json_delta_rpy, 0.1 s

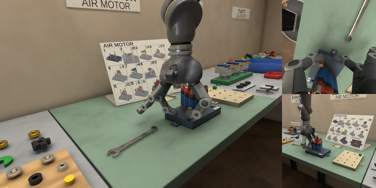R 461 50 37, -1 0 -100, 94 35 0, 22, tips 0 -25 159, 30 123 159, 0 21 160, -30 125 157. Base. Camera 161 424 250, 76 -58 -28, -62 -78 -7

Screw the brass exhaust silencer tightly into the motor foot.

{"arm": {"position": {"x": -4.8, "y": -3.8, "z": -0.2}, "grip": 0.11}}
